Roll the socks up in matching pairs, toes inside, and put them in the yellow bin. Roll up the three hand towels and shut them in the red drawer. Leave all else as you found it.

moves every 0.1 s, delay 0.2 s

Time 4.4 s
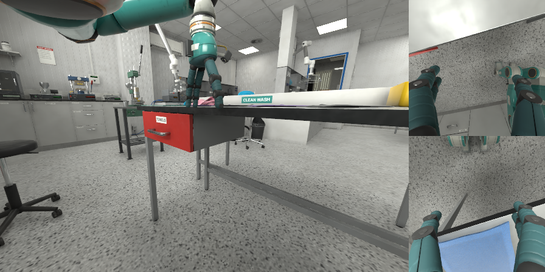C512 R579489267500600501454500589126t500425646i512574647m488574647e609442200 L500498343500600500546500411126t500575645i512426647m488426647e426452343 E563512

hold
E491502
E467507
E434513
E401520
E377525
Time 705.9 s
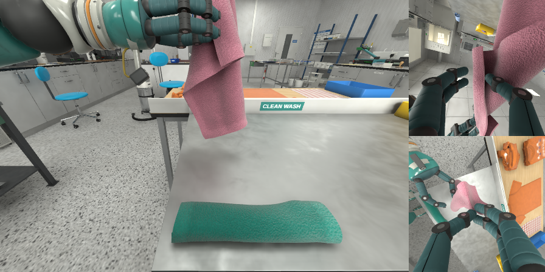C530 R508452336500594534529468590000t500491645i512504647m488499645e557404261 L502492323598502520481525595030t500524646i512477646m488477647e393506260 E500530

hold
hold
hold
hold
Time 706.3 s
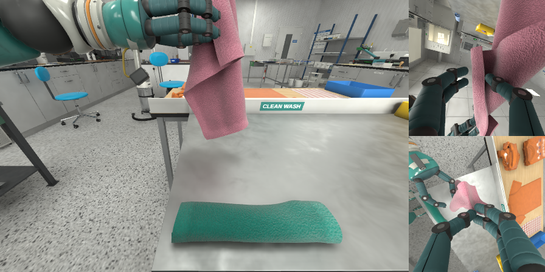C530 R508452336500594534529468590000t500491645i512504647m488499645e557404261 L502492323598502520481525595030t500524646i512477646m488477647e393506260 E500530

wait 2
L498500500500498500500
L496500500500496500500
L494500500500494500500e489491495
L493500500500493500500
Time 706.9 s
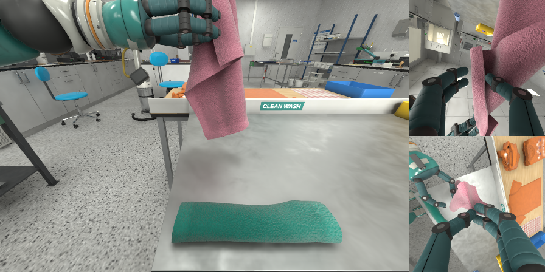C530 R508452336500594534529468590000t500491645i512504647m488499645e557404261 L502492323598502521479525595030t500524646i512477646m488477647e392506260 E500530

L493499501500492500500
L492501501499492500500
L491499502500494500500
L492499503500497500500
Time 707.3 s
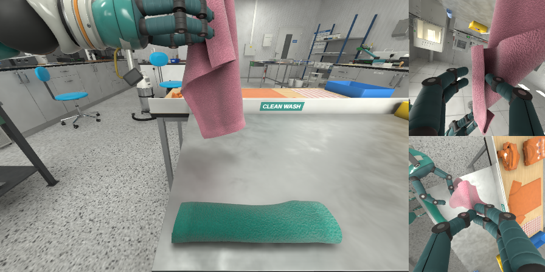C530 R508452336500594534529468590000t500491645i512504647m488499645e557404261 L499492324595502531470525592030t500524646i512477646m488477647e387502257 E500530

L493499504
L494499504500499500500
L498500503
L503500502
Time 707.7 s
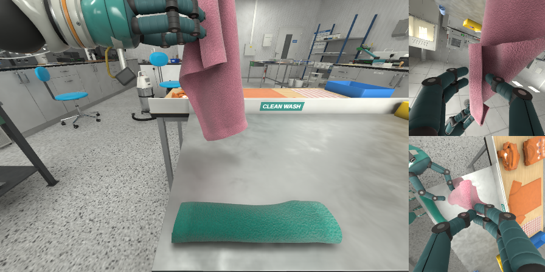C530 R508452336500594534529468590000t500491645i512504647m488499645e557404261 L495492325593502536465525590030t500524646i512477646m488477647e384500255 E500530

L508500502
L510500501
L509500500
L508500499
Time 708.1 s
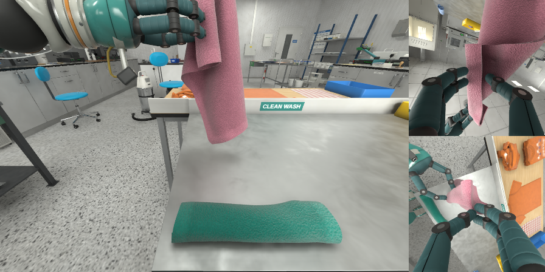C530 R508452336500594534529468590000t500491645i512504647m488499645e557404261 L496492326593502537464525590030t500524646i512477646m488477647e385500256 E500530

L508500499
L508500499
L508500498
L508500498
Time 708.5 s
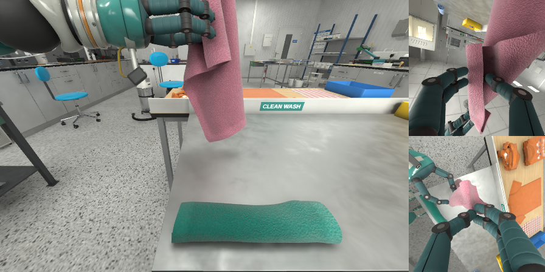C530 R508452336500594534529468590000t500491645i512504647m488499645e557404261 L500492326593501537464525590030t500524646i512477646m488477647e387498259 E500530

L506500498
L505500498
hold
L501500500
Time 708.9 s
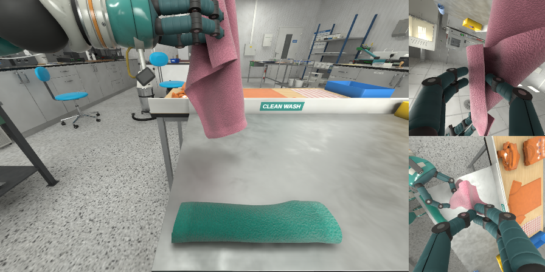C530 R508452336500594534529468590000t500491645i512504647m488499645e557404261 L503492325593501537464525590030t500524646i512477646m488477647e388497261 E500530

hold
hold
hold
hold
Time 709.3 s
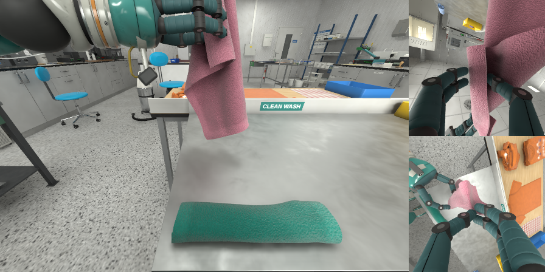C530 R508452336500594534529468590000t500491645i512504647m488499645e557404261 L504492325593502537464525590030t500524646i512477646m488477647e388496261 E500530

hold
hold
hold
hold
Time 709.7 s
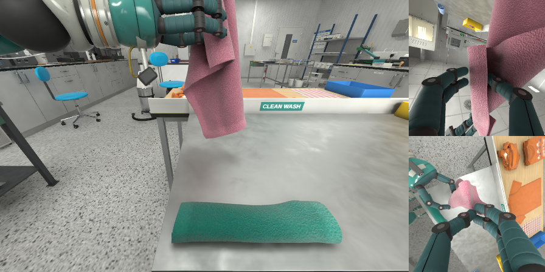C530 R508452336500594534529468590000t500491645i512504647m488499645e557404261 L504492325593502537464525590030t500524646i512477646m488477647e388496261 E500530

hold
hold
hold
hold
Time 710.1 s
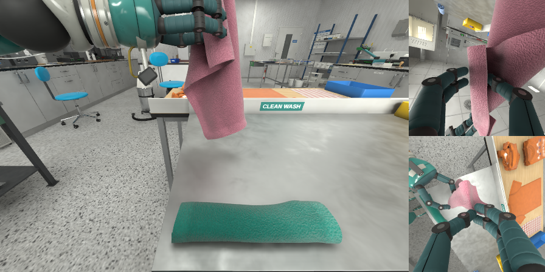C530 R508452336500594534529468590000t500491645i512504647m488499645e557404261 L504492325593502537464525590030t500524646i512477646m488477647e388496261 E500530

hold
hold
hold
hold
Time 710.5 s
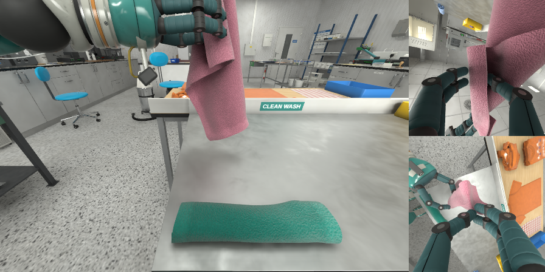C530 R508452336500594534529468590000t500491645i512504647m488499645e557404261 L504492325593502537464525590030t500524646i512477646m488477647e388496261 E500530

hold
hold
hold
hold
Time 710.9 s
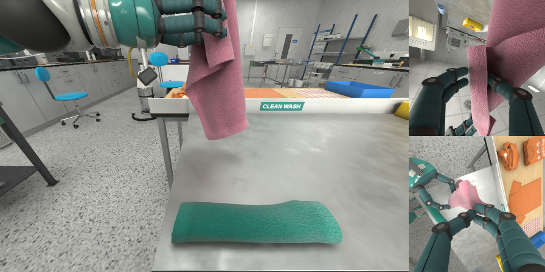C530 R508452336500594534529468590000t500491645i512504647m488499645e557404261 L504492325593502537464525590030t500524646i512477646m488477647e388496261 E500530

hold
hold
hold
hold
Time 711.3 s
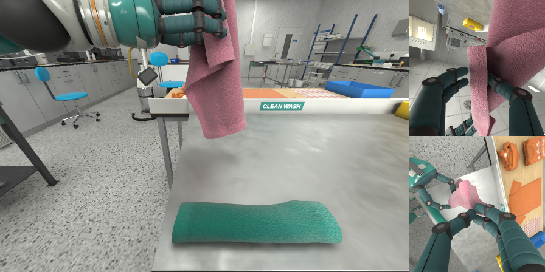C530 R508452336500594534529468590000t500491645i512504647m488499645e557404261 L504492325593502537464525590030t500524646i512477646m488477647e388496261 E500530

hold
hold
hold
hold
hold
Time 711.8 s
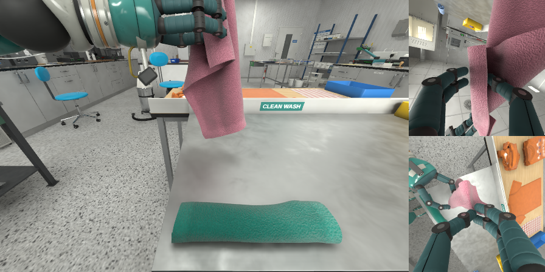C530 R508452336500594534529468590000t500491645i512504647m488499645e557404261 L504492325593502537464525590030t500524646i512477646m488477647e388496261 E500530

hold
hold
Lt500499500m500501500
L500500501500501500500t500495500i500505500m500506500
L500501502500502500500
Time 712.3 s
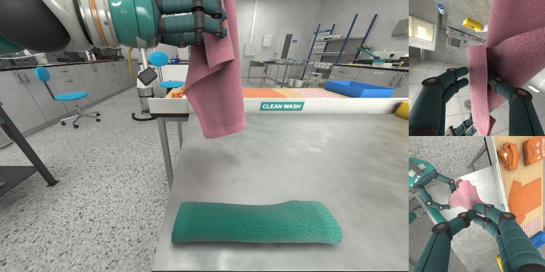C530 R508452336500594534529468590000t500491645i512504647m488499645e557404261 L504492325593502537464525590030t500524646i512477646m488477647e388496261 E500530

L501501502500503500500t500495500m500506500
L501500502500503500500t500495500i500505500m500506500
L501501502500503500500t500495500i500505500m500506500
L501501502500503500500t500495500m500506500
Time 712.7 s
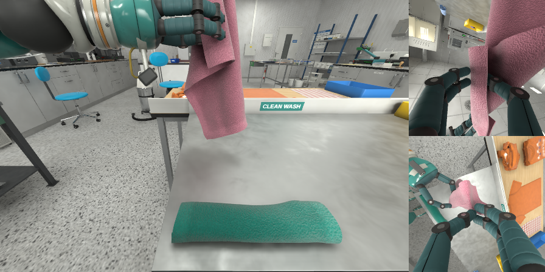C530 R508452336500594534529468590000t500491645i512504647m488499645e557404261 L504492326594502534466525591021t500519646i512481646m488482647e389499261 E500530

L500501502500502500500t500495500i500505500m500506500
L500501502500502500500t500495500i500505500m500506500
L499501503500503500500t500495500i500505500m500506500
L499500504500503500500t500495500i500505500m500506500e504502502
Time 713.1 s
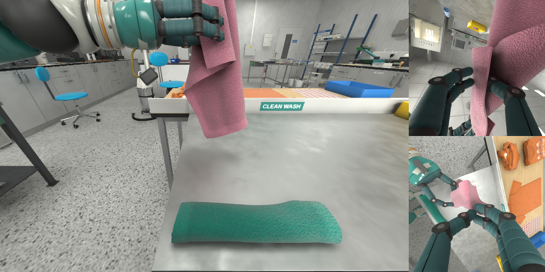C530 R508452336500594534529468590000t500491645i512504647m488499645e557404261 L505492326595502530470525592009t500514646i512486646m488489647e392502261 E500530

L499500503500502500500t500495500i500505500m500506499
L499500501500503500500t500494500i500505500m500507499
L499501501500503500500t500493499i500505500
L500500501500502500500t500498499i500506500m500504499
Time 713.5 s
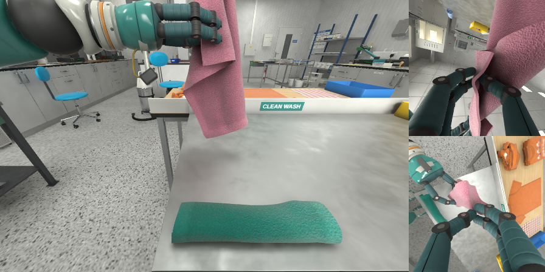C530 R508452336500594534529467590000t500491645i512504647m488499645e557404260 L504493328596502527474525593000t500509646i512491647m488494648e393504262 E500530

Li500507499m500504498
Lt500494497i500504498m500506497
Lt500490496i500505497m500508496
Lt500486495i500507496m500510496
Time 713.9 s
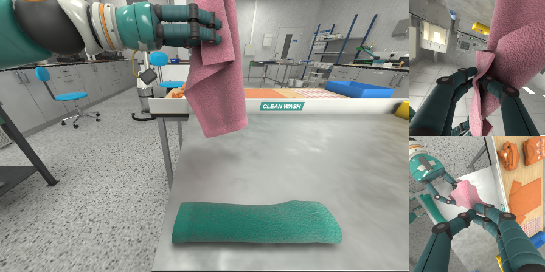C530 R508452336500594534529468590000t500491645i512504647m488499645e557404261 L504493328597502523477525594000t500510647i512494648m488494648e395505262 E500530

hold
hold
hold
hold
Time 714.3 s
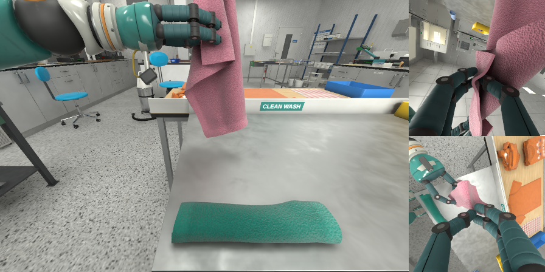C530 R508452336500594534529468590000t500491645i512504647m488499645e557404261 L504493328597502524477525594000t500509647i512493648m488494648e395505262 E500530

hold
hold
hold
hold
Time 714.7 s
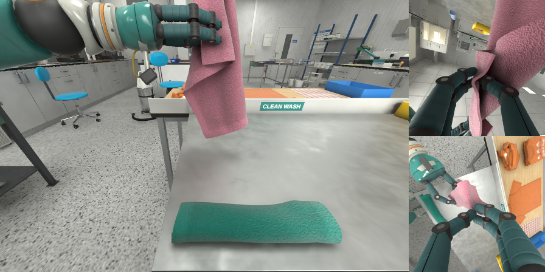C530 R508452336500594534529468590000t500491645i512504647m488499645e557404261 L504493328597502524477525594000t500508647i512493648m488494648e395505262 E500530

hold
hold
hold
hold
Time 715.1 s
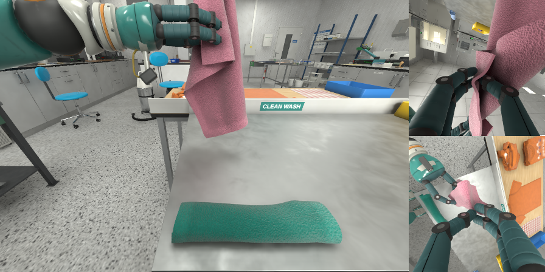C530 R508452336500594534529468590000t500491645i512504647m488499645e557404261 L504493328597502524477525594000t500508647i512493648m488494648e395505262 E500530

hold
hold
hold
hold
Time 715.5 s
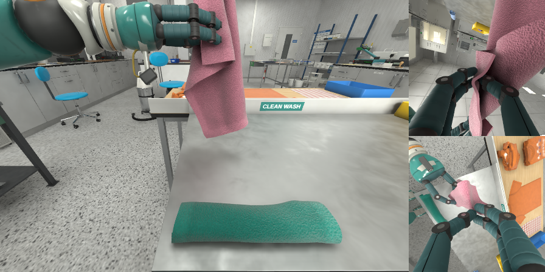C530 R508452336500594534529468590000t500491645i512504647m488499645e557404261 L504493328597502524477525594000t500508647i512493648m488494648e395505262 E500530

hold
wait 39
R501500499500498499500 L497499500502500503500
R502501499500494498500 L493498500504500506500
R503502499500491497500 L489496500506500509500
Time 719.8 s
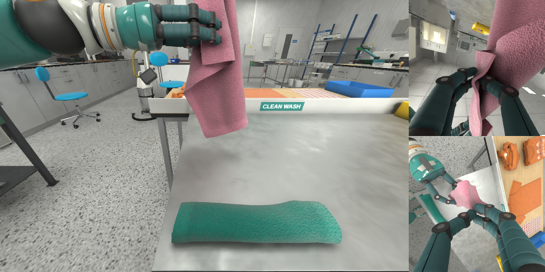C530 R508452336500594534529468590000t500491645i512504647m488499645e557404261 L504493328597502524477525594000t500508647i512493648m488494648e395505262 E500530

R505503499500488496500 L487494500508500512500
R505503499500487495500 L487492500509500514500
R505504499500487495500 L487491500509500514500
R505504499500487495500 L487491499509500513500e488467500
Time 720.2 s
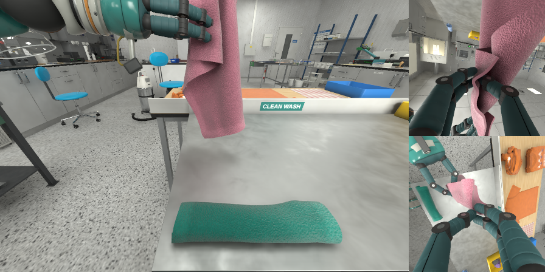C530 R510453336500594534513466593000t500491645i512504647m488499645e559404261 L499491328596514525474511596000t500508647i512493648m488494648e390497263 E500530

R505504499500487496500 L488491499509500514500
R505505498501487497500 L489489500509500514500
R506506498501486498500e513499498 L490489500508500513500
R508506499501486498500 L490488500509500514500
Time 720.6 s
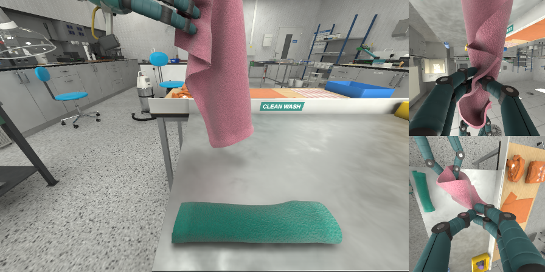C530 R512455335499594534492466594000t500491645i512504647m488499645e563405261 L493487328591530528473492596000t500508647i512493648m488494648e385482263 E500530

R508507498501486499500 L491488500508500514500
R508508498501486499500 L492486500506498514500
R508508499501486499500 L493486499504496514500
R507508498500486499500 L493484499503495515500
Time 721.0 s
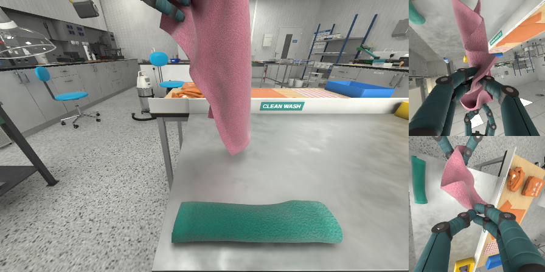C530 R515458334494593535471465589000t500491645i512504647m488499645e569405261 L489482328583545533476475594000t500508647i512493648m488494648e383471263 E500530

R506509498500486499500 L492482500502494515500
R505509499501486498500 L493480500502494515500
R504508499502487499500e510503500 L494480500501494515500e510470503
R502508498502487500500 L495480500501493515500
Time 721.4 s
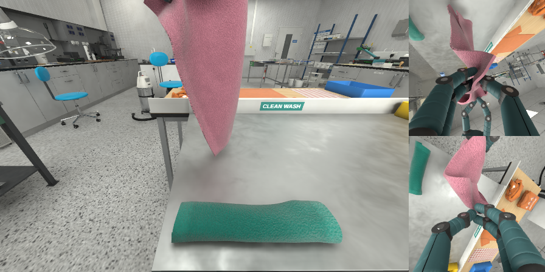C530 R517462334489593534454465582000t500491645i512504647m488499645e577408262 L486476328571558541475466591000t500508647i512493648m488494648e384458263 E500530

R501507498503487500500 L497480500502493515500
R501508498503486500500 L499483500502493515500
R501507499504486500500 L501485500502493514500
R500508498504487500500 L502485500502492514500
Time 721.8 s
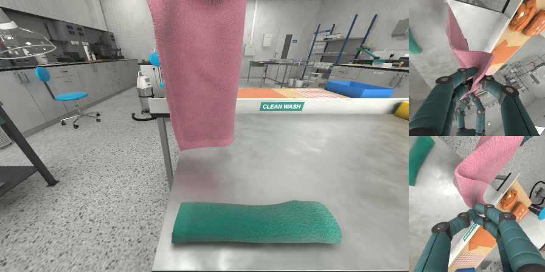C530 R518466333483592535437462568000t500491645i512504647m488499645e582410262 L483467329549572549475457587000t500508647i512493648m488495648e389446265 E500530

R500508498504487500500 L502486499502491514500
R500507498504487500500 L502486499503491513500
R500507499504487501500 L503487499503492514500
R499508499504486501500e510506500 L503488500503492514500
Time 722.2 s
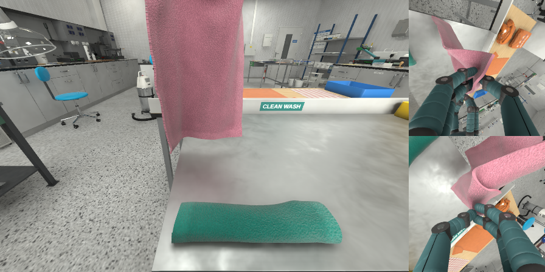C530 R518469332476590536426459553000t500491645i512504647m488499645e587413262 L483461329530578556474450583000t500508647i512493648m488495648e399436269 E500530

R499508499504487500500 L504489500503491513500
R499506499503490500500 L504492500502493510500
R499503499502492500500 L503493500502495508500
R500503499 L501496500
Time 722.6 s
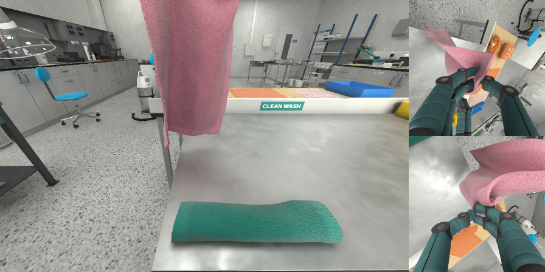C530 R517472331468588536417456533000t500491645i512505648m488499645e592416262 L484455328504579562475441577000t500508647i512493648m488495648e410428271 E500530

hold
L499500500
hold
hold
